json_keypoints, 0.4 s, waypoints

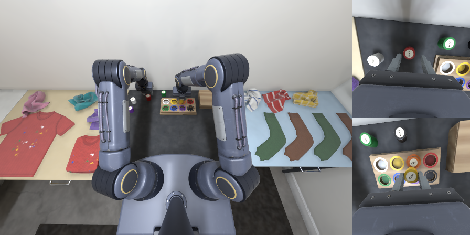R 563 -35 905, 21 0 -98, -1 -100 0, 37. L 636 215 875, 21 0 -98, -1 -100 0, 53. Base. Head 0 60. Camera 41 1 1552, 50 0 -87, 0 -100 0
{"right": {"points": [538.3, -34.7, 1022.8, 563.7, -6.2, 905.5, 563.0, -63.3, 905.3]}, "left": {"points": [610.7, 214.9, 992.0, 635.1, 178.0, 874.6, 636.0, 251.1, 874.6]}, "base": [0.0, 0.0, 0.000], "head": [0.001, 1.048]}

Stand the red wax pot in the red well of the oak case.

{"right": {"points": [565.5, 13.6, 1016.9, 591.1, 40.5, 899.7, 590.5, -13.0, 899.5]}, "left": {"points": [614.7, 220.0, 963.1, 639.0, 183.2, 845.6, 639.9, 256.4, 845.7]}, "base": [-0.1, -0.1, 0.000]}
